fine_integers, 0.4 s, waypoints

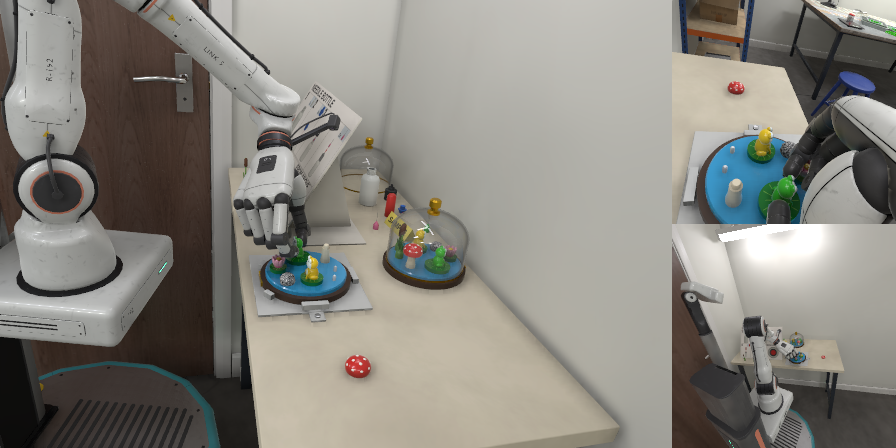R 469 11 821, 33 -15 -93, -21 -97 8, 14, tips 25 42 155, 25 91 156, 9 62 104, -14 57 93, -30 56 82. Base. Camera 520 -749 1233, 2 91 -42, 100 3 9
46913,1072,82092,29600,-2968,5235,1350,2464,4161,15475,2461,9102,15607,927,6180,10448,-1367,5727,9265,-3026,5636,8228,0,0,0

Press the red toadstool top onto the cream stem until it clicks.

46935,1026,83207,29600,-2969,5235,1375,2466,4065,15475,2459,9196,15605,926,6174,10544,-1371,5728,9401,-3040,5596,8390,1,4,-1
